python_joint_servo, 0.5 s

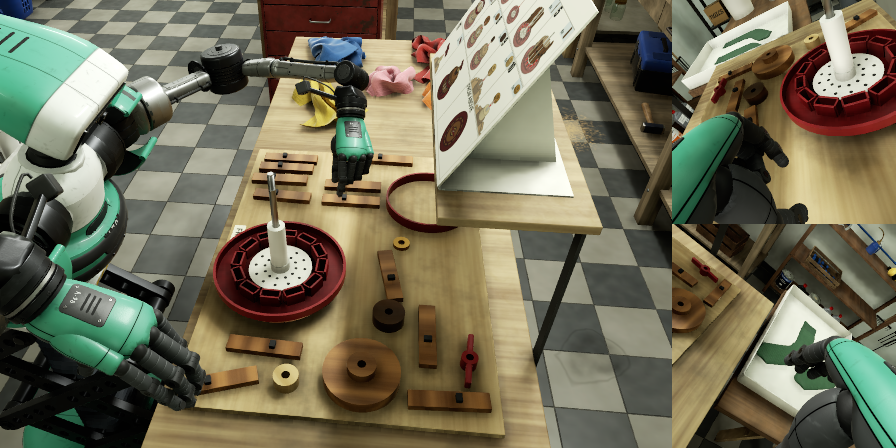R joints 154 84 -85 101 95 -106 18, 411 -427 322, 0 0 -100, 100 0 0, 96, tips 15 -12 123, 21 106 124, 4 106 125, -13 107 122, -28 104 102. L joints 109 56 -85 82 130 -77 -45, 554 197 103, -17 -16 -97, -29 95 -10, 24, tips 15 -20 124, 15 -74 125, 6 -43 74, -10 -40 66, -21 -39 59. Torso joints 152. Base. Camera 652 -749 826, -8 75 -66, 99 10 -1
right.servo_j([2.682, 1.468, -1.489, 1.762, 1.651, -1.858, 0.306])
right.gripper.move(0.096)
right.move_thumb(0.015, -0.012, 0.123)
right.move_index(0.021, 0.106, 0.124)
right.move_middle(0.004, 0.106, 0.125)
right.move_ring(-0.013, 0.107, 0.122)
right.move_little(-0.028, 0.104, 0.102)
left.servo_j([1.899, 0.980, -1.482, 1.435, 2.267, -1.341, -0.787])
left.gripper.move(0.024)
left.move_thumb(0.015, -0.020, 0.124)
left.move_index(0.015, -0.074, 0.125)
left.move_middle(0.006, -0.043, 0.074)
left.move_ring(-0.010, -0.040, 0.066)
left.move_little(-0.021, -0.039, 0.059)
torso.move(0.152)
base.move(0.000, 0.000, 0.000)

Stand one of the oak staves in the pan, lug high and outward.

left.servo_j([1.859, 0.935, -1.508, 1.300, 2.169, -1.438, -1.213])
left.move_little(-0.021, -0.039, 0.060)
